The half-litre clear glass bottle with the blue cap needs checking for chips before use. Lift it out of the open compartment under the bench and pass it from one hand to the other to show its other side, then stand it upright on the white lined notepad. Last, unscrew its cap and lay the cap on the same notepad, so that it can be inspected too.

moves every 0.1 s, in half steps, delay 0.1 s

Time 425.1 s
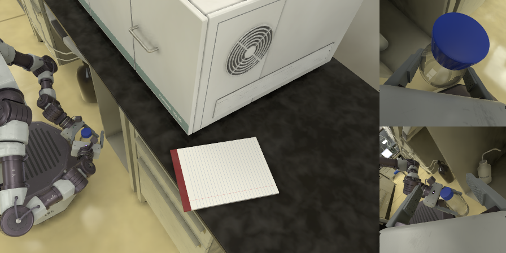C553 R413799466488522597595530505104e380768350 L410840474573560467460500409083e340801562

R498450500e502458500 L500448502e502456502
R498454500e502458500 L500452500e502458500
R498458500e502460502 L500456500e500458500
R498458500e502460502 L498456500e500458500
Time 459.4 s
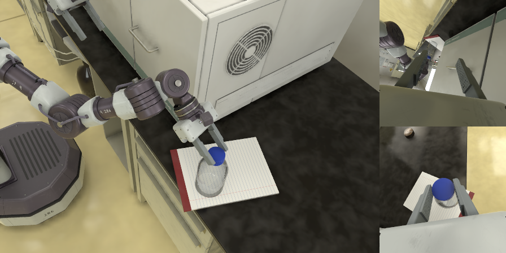C553 R536683362560567456441500419045e437675386 L442664456558565450557511581066e386629547

R500512504500458502500
R500512504500460502500
R500512504500460502500
R498512504500460502500
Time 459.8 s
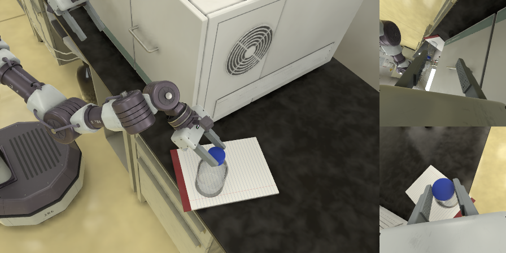C553 R537683363570567475467500406045e435674383 L442664456558565450557511581066e386630547

R498512506500458502500
R498512506498458502500
R498512506498458502500
R496512504500458502500e498468486
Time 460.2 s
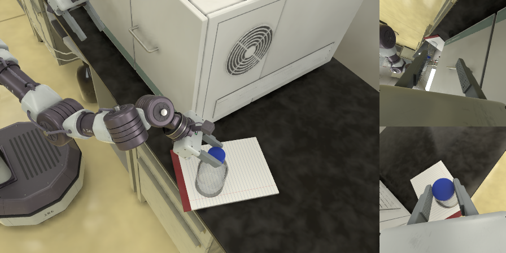C553 R537683364575567497496500400045e433669378 L442664456558565450557511581066e386630547

R496512504500460502500
R498512506498460502500
R496508504498462502500
R496490502498474502500
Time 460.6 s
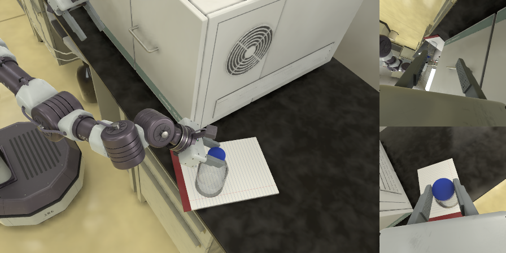C553 R537683365572567518524500403045e434658376 L442664456558565450557511581066e386630547

R496472500
R494470502
hold
hold
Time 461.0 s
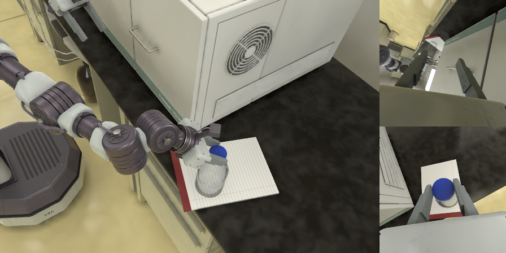C553 R537680365571568521528500404045e435652376 L443664455558565450557511581066e386629547

R496498502
R496498500
hold
R494494502
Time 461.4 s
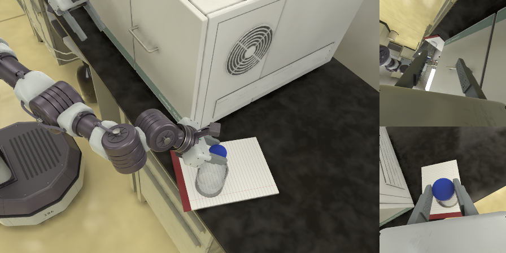C553 R537680365571568521528500404045e435652376 L443664456558565451557511581066e386629547

R496476504
R498458506
R502456522
R509468542
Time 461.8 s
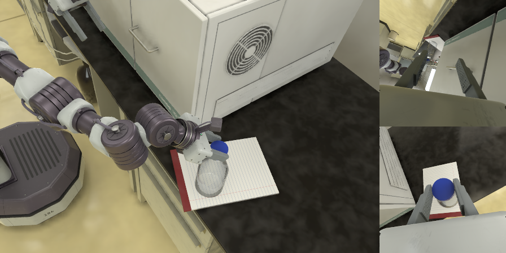C553 R537673367571568521528500404045e436648378 L442664455558565451557511581066e386629547

R519498568500498498500
R523528584
R519560586e520572538
R507578574e508586530
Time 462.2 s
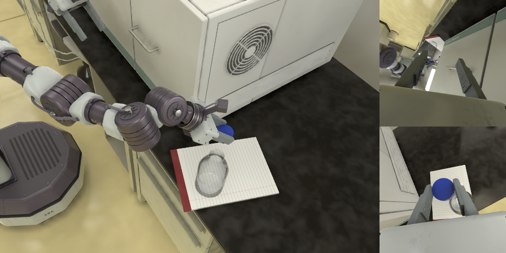C553 R542678382571567521529499404045e440657385 L443664456557565451557511581066e386629547

R491590558e494594518
R477596544500498500500e480596508
R464598530502496500500e468594500
R458598517500494500500e460588497
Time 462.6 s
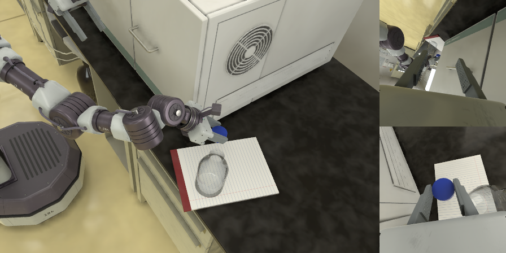C553 R539699392571567522530500405045e436678387 L442664455557565450557511581066e386629547

R460592507
R466582500500498500500
R480562500
R490544500
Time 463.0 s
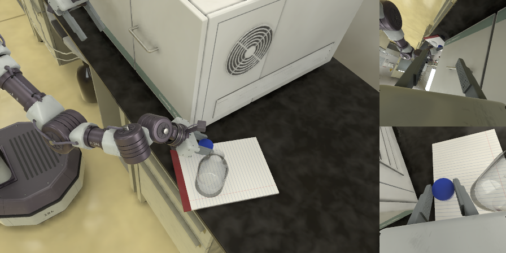C553 R533716392570567524532500405045e428692385 L442664455557565450557511581066e386629547

R496534500
R496530500
R496520498
R498504498500500500500
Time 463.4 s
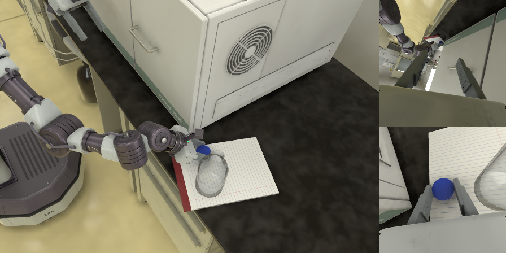C553 R533722392570567524532500405045e426694385 L442664456558565450557511581066e386629547

hold
hold
R498498500500500500515
R496496502
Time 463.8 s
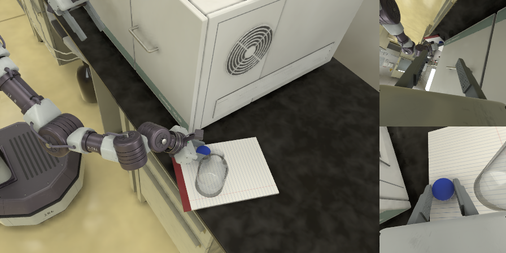C553 R533723392570567524532500405047e426694385 L442664456558565451557511581066e386630547

Re506500508
R492490500
R476474494
R456456487e486494474
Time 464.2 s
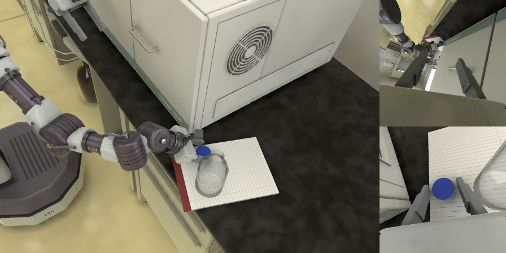C553 R531721392570567524532500405060e425695385 L443664456557565450557511581066e386629547

R440442481e473484452
R432436481e465472436
R424432483e457460425
R420428483e445448415
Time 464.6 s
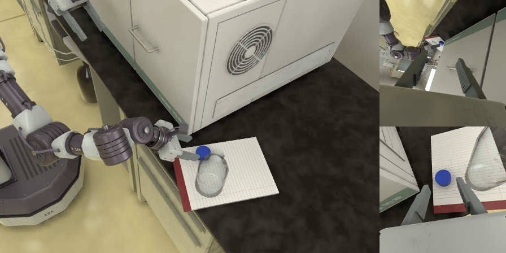C553 R518708387571567523531499405060e417691373 L442664455557565450557511581066e386630547

R418428485e439436413
R422432489e441432425
R450454497e463452454
R480480500e488476482
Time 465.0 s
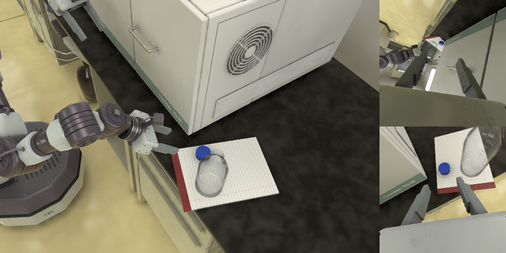C553 R503695385571567523532499405060e406679358 L442664455558565450557511581066e386630547

hold
R498498502
hold
hold
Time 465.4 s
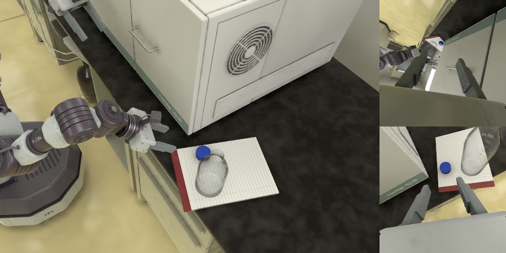C553 R504695385570567524532500405060e406679358 L443664455557565450557511581066e386630547

hold
R498498500
hold
hold
